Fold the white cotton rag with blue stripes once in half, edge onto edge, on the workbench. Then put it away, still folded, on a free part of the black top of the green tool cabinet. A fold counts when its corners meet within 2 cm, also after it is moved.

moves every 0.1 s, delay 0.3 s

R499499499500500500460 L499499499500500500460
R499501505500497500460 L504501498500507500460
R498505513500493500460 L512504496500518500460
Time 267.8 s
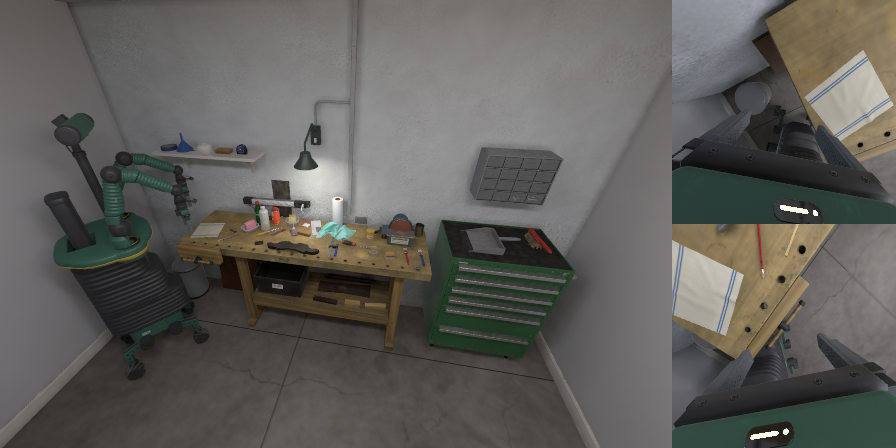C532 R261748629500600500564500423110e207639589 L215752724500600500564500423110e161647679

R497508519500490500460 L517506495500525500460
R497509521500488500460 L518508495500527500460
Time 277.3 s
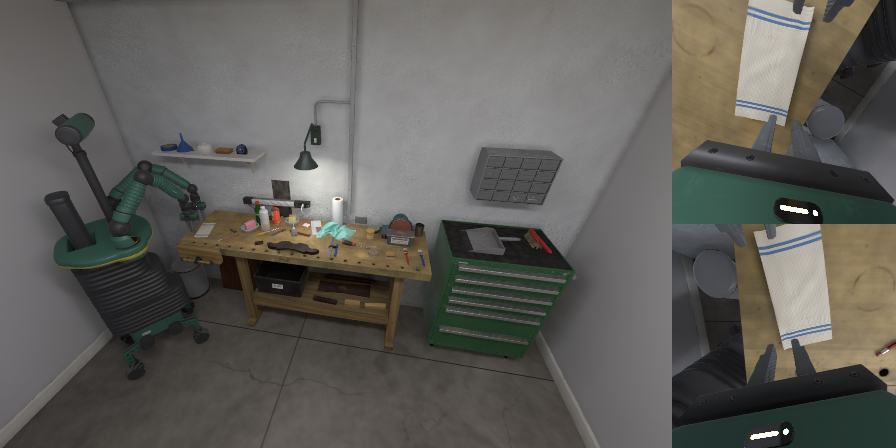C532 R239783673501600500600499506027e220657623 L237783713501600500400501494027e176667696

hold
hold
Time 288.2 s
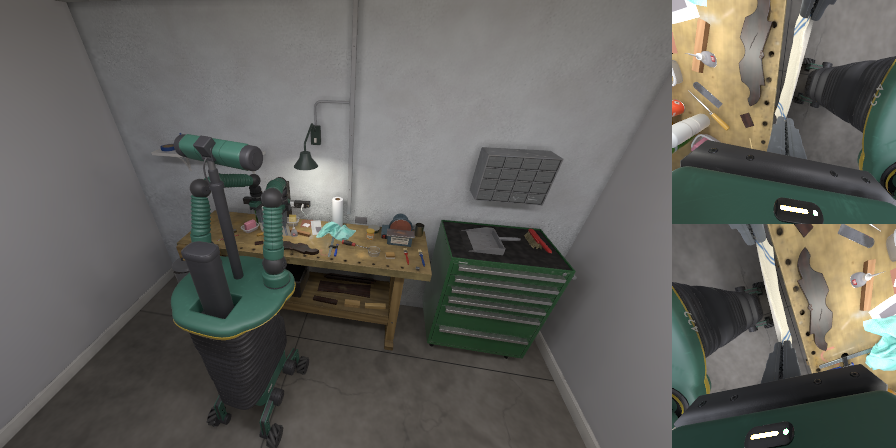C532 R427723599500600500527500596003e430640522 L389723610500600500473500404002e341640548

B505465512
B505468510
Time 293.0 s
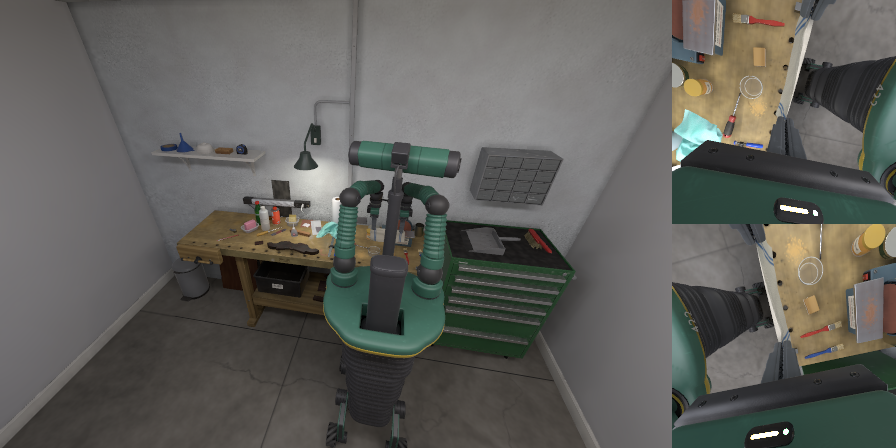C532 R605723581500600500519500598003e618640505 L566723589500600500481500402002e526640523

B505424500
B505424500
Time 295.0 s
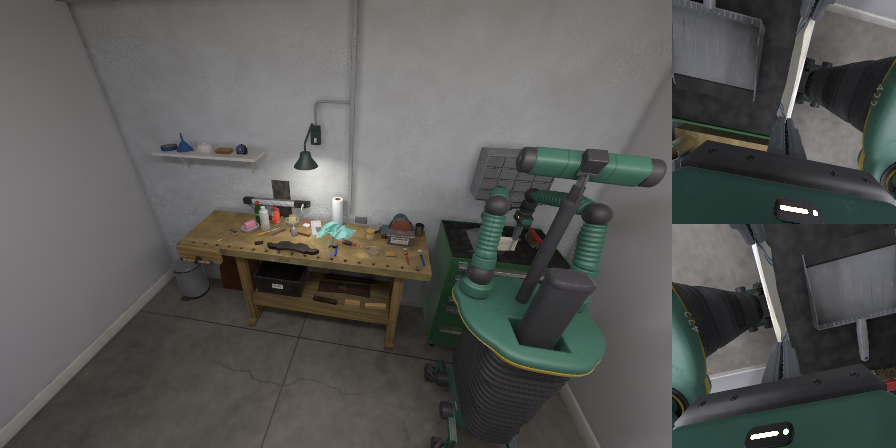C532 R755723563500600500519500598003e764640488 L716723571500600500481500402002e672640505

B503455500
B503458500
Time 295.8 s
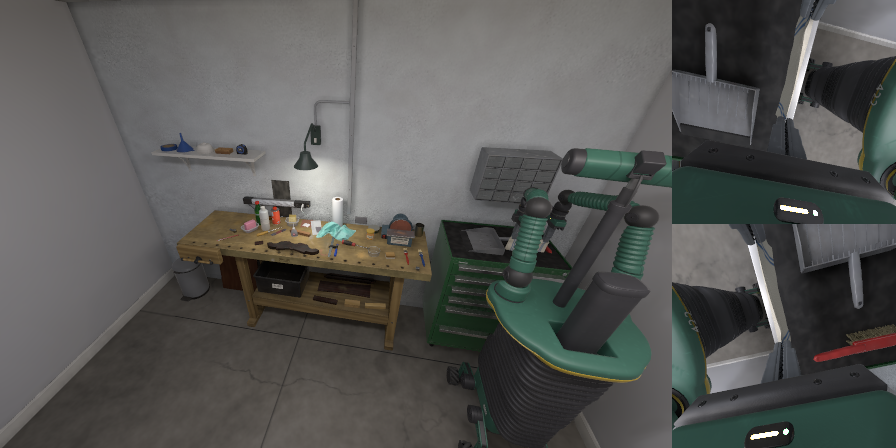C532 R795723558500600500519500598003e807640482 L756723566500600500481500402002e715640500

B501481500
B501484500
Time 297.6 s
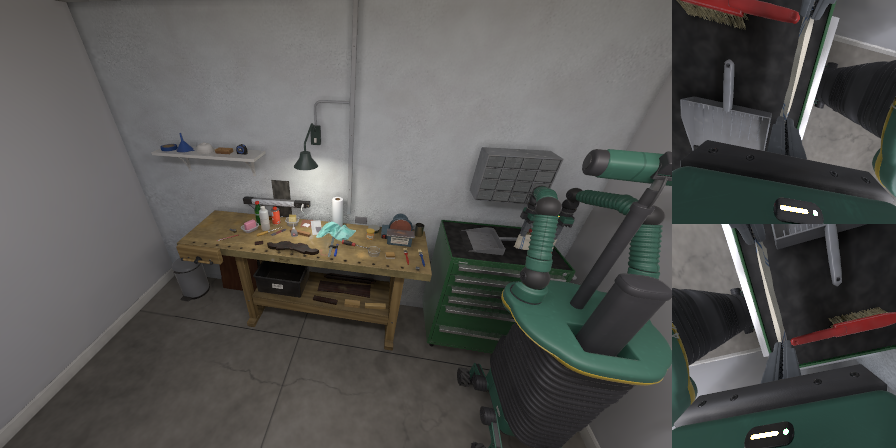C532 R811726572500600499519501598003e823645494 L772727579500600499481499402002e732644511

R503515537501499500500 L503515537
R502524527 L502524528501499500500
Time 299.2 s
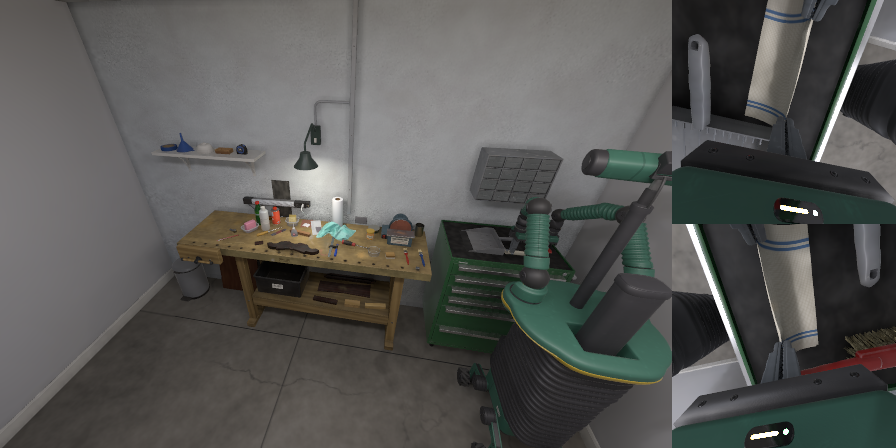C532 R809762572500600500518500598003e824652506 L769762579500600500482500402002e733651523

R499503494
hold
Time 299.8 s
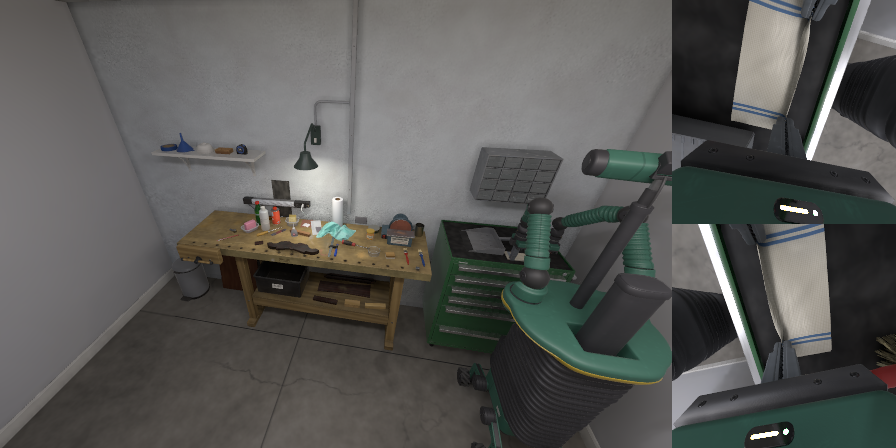C532 R807767566500600500518500598003e823651505 L768767573500600500482500402002e733650522

L501498499
hold
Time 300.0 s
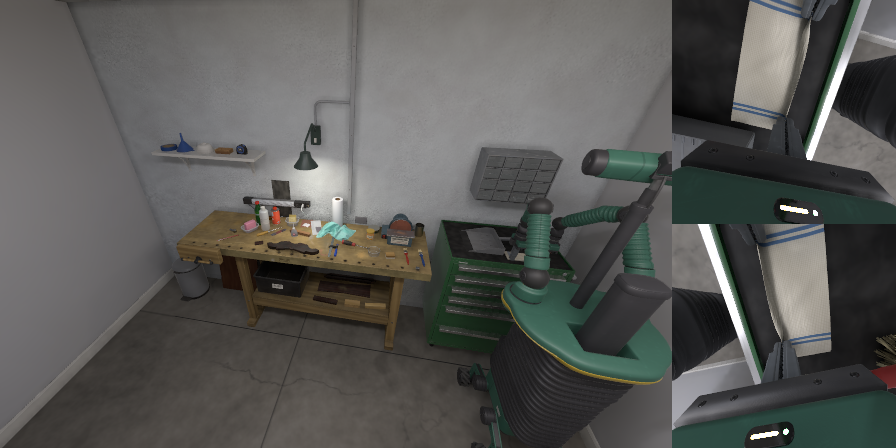C532 R807767566500600500518500598003e823651505 L768767573500600500482500402002e733650522

hold
L500499499
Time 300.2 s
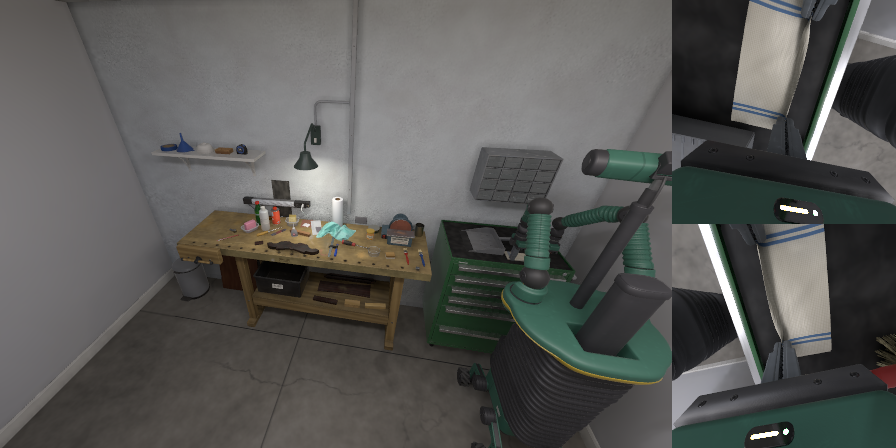C532 R807767566500600500518500598003e823651505 L768767573500600500482500402002e733650522

hold
R500499499500500500531 L500499499500500500532
L500498499
R500498499
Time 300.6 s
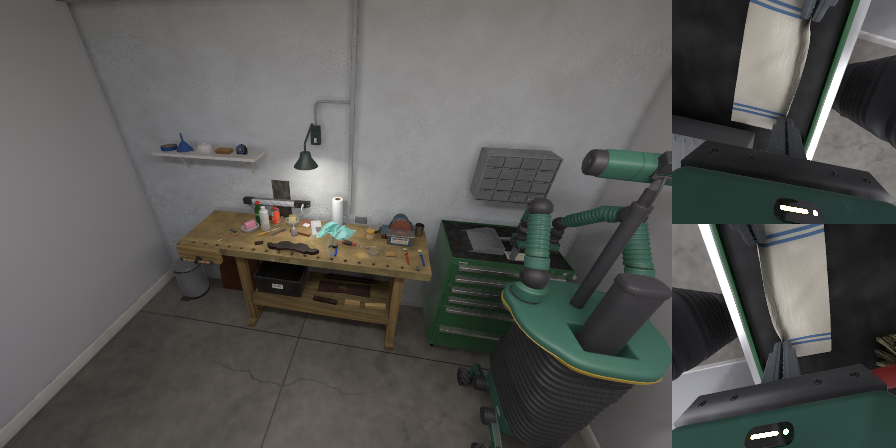C532 R807767566500600500518500598003e823651505 L768767573500600500482500402002e733650522

hold
hold
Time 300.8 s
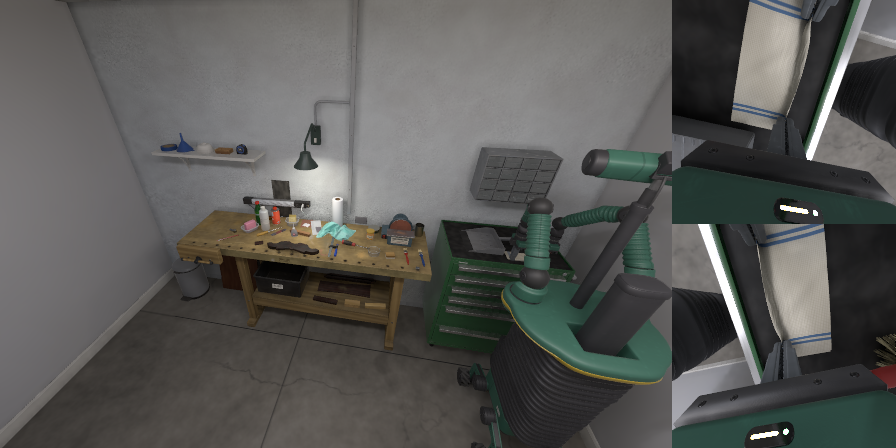C532 R807767566500600500518500598017e823651505 L768767573500600500482500402012e733650522

hold
R500491498 L500491498
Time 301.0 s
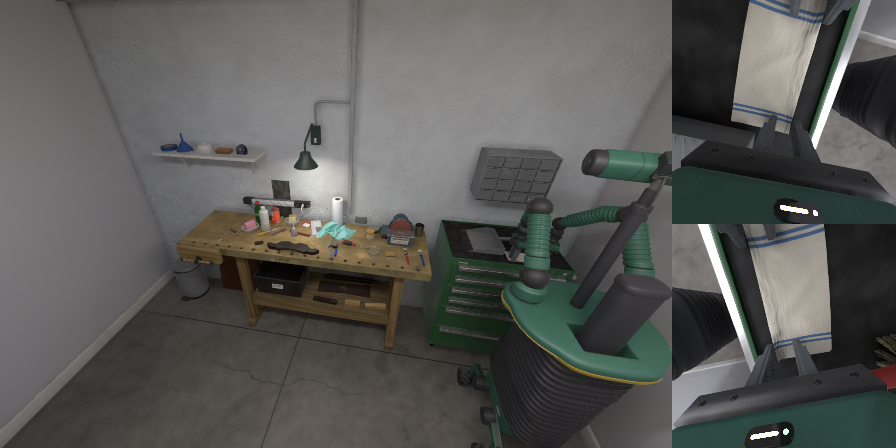C532 R807767566500600500518500598034e823651505 L768767573500600500482500402034e733650522

R500477496 L499477496
R499467494 L499466494
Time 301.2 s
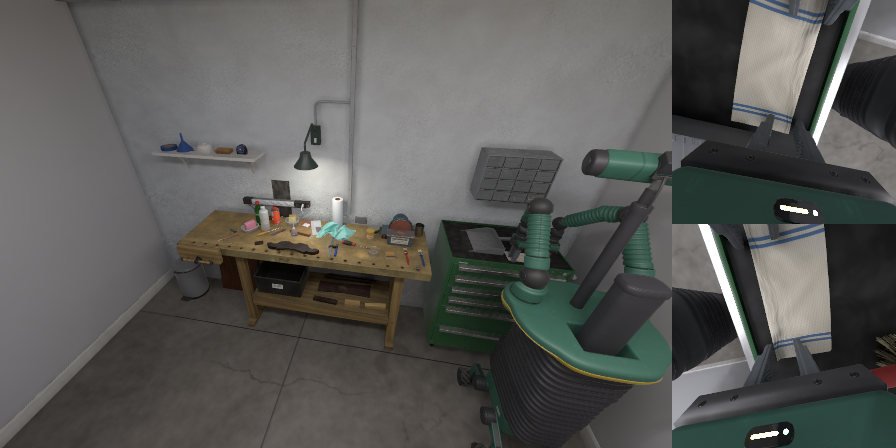C532 R807767566500600500518500598034e823651505 L768767573500600500482500402034e733650522

R498463492 L498463492
R498463492 L499464492
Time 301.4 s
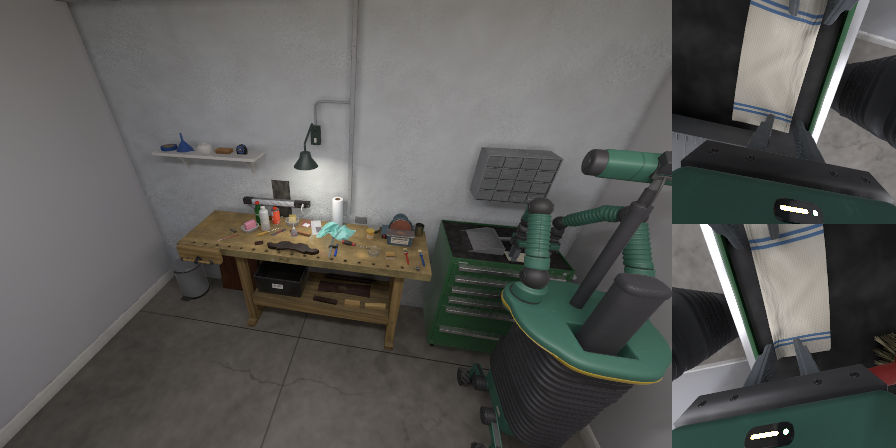C532 R807765566500600500518500598034e823651504 L768765573500600500482500402034e733650521

R499464493 L499464493
R499465494 L499464494
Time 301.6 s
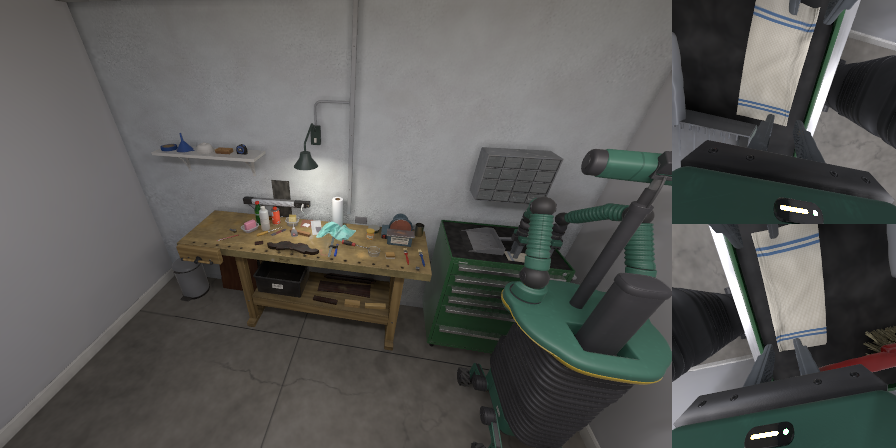C532 R807758565500600500518500598034e823648500 L768757572500600500482501402034e732647517

R499465493 L499464493
R499472494 L499472493
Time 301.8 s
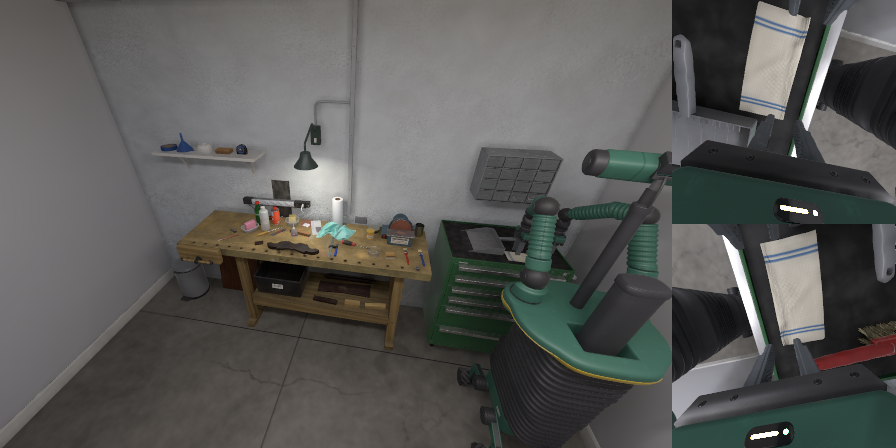C532 R807748563500600500518500598034e823645494 L768748570500600501482501402034e731644510

R500485496 L499486496
hold
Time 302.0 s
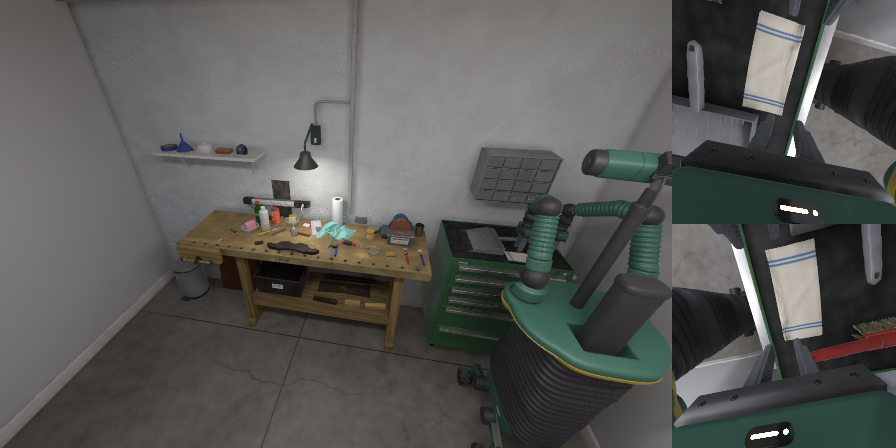C532 R807741562500600500518500598034e823643490 L767741569500600501482501402034e730642506

R500500500
hold
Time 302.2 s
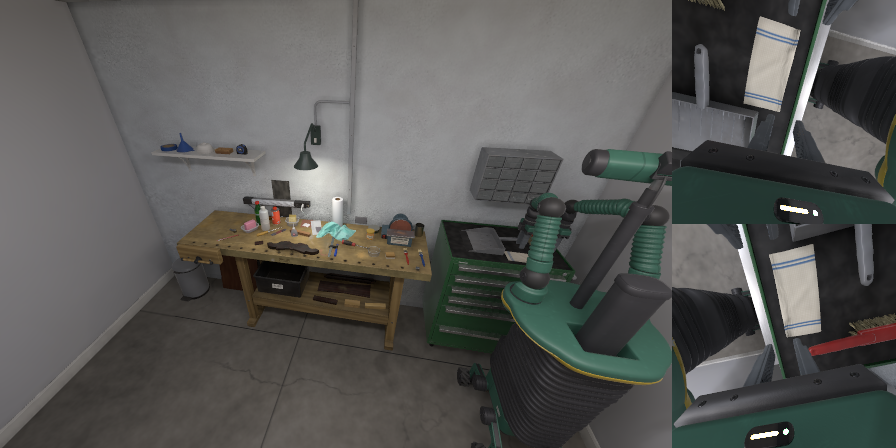C532 R806737561500600500518500598034e822642489 L767737568500600501482501402034e730641504

hold
hold
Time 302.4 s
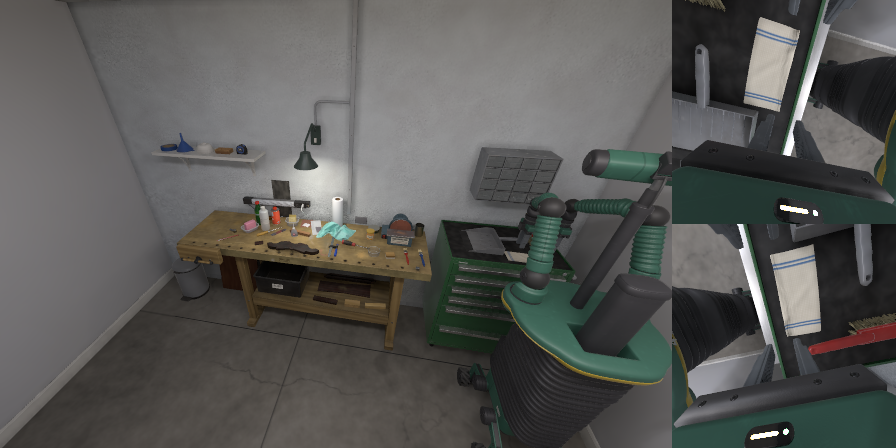C532 R807737561500600500518500598034e822642489 L767737568500600500482500402034e730641504

hold
L500499498
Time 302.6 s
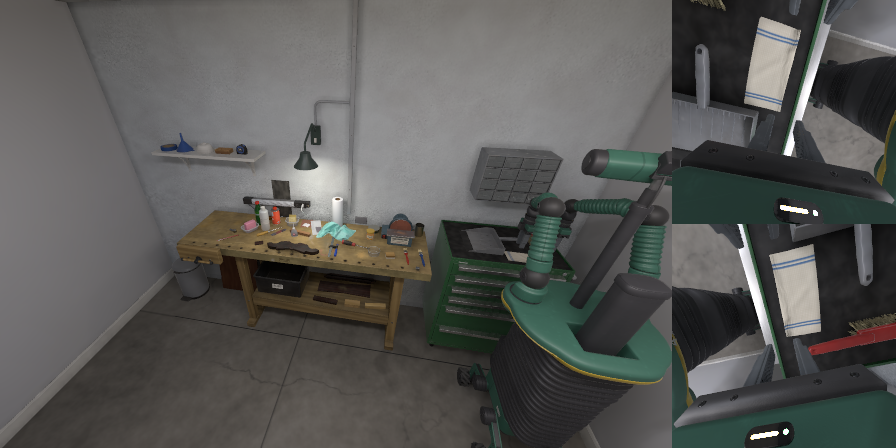C532 R807737561500600500518500598034e822643489 L767738568500600500482500402034e730641504

R500499499
hold
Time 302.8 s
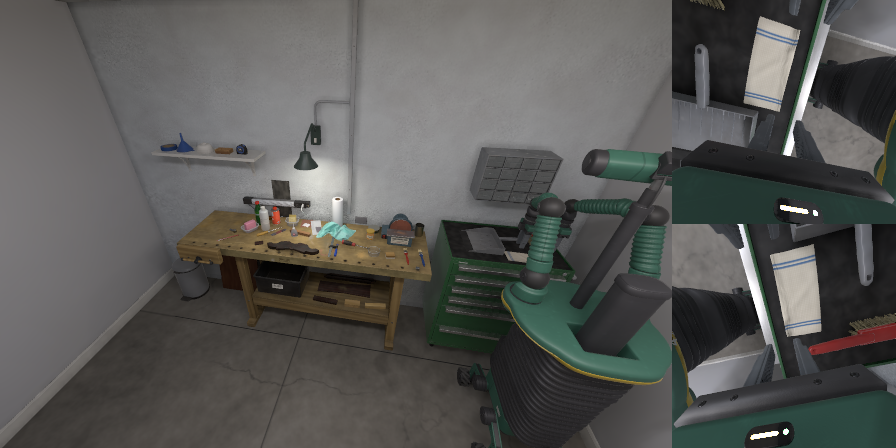C532 R806737561500600500518500598034e822642489 L767737568500600500482500402034e730641504

hold
hold
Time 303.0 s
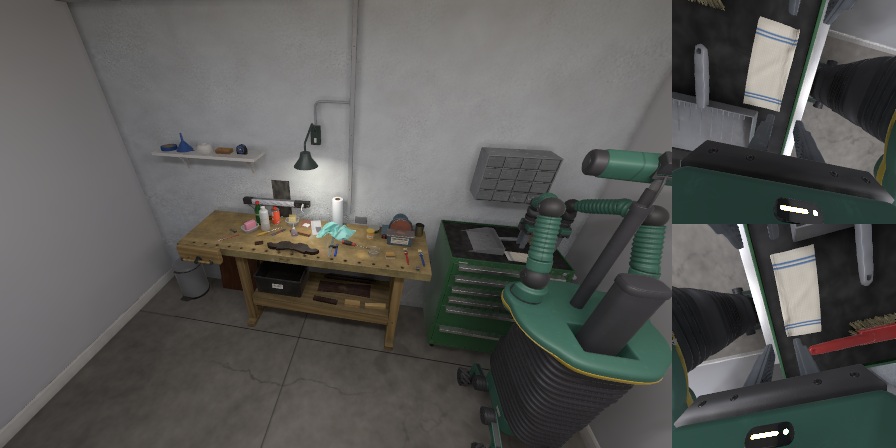C532 R806737561500600500518500598034e822642489 L767738568500600500482500402034e730641504

hold
hold
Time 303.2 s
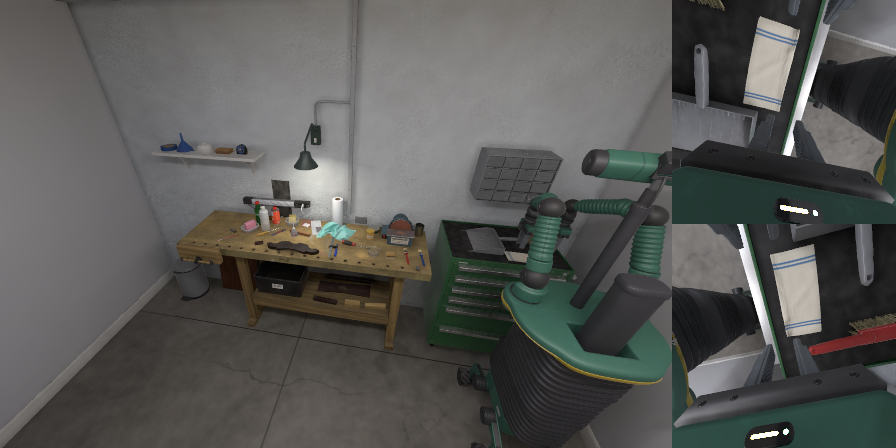C532 R806737561500600500518500598034e822642489 L767738568500600500482500402034e730641504

hold
hold
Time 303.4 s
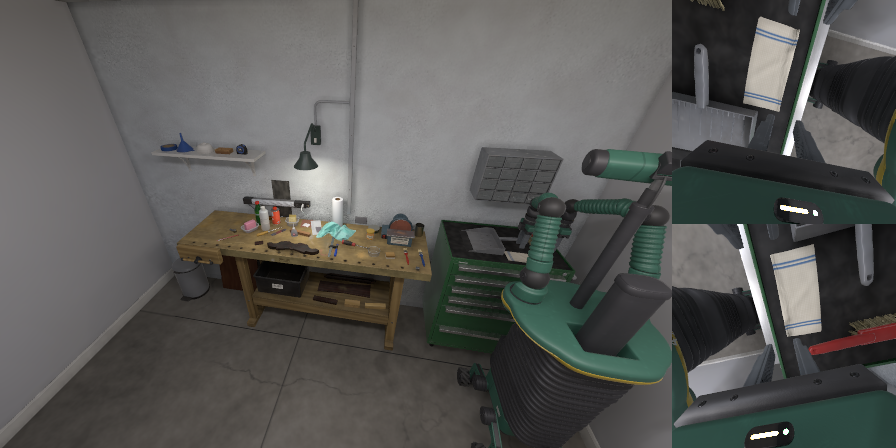C532 R806737561500600500518500598034e822642489 L767738568500600500482500402034e730641504

hold
hold
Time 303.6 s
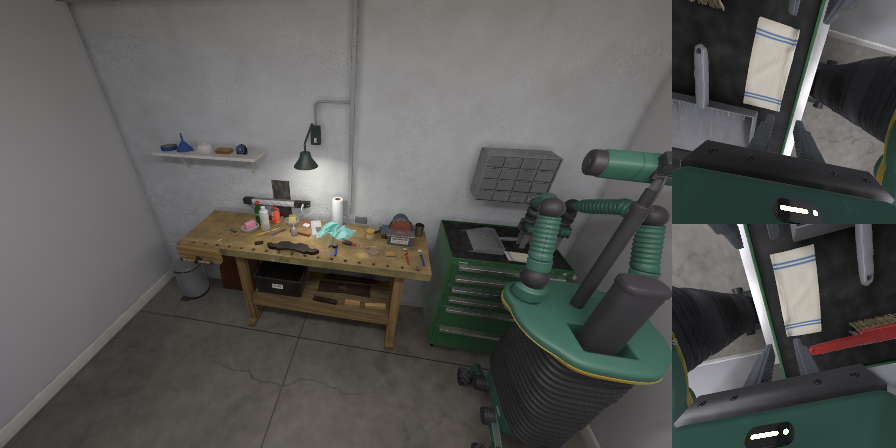C532 R806737561500600500518500598034e822642489 L767738568500600500482500402034e730641504

hold
hold
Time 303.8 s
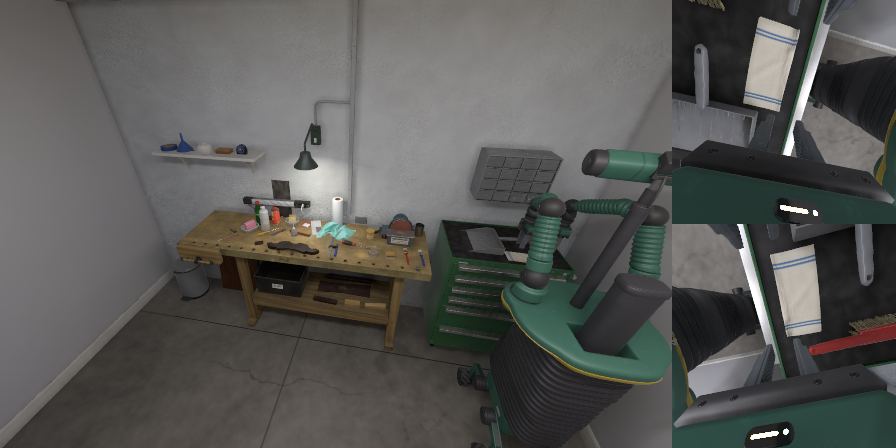C532 R806737561500600500518500598034e822642489 L767738568500600500482500402034e730641504

done
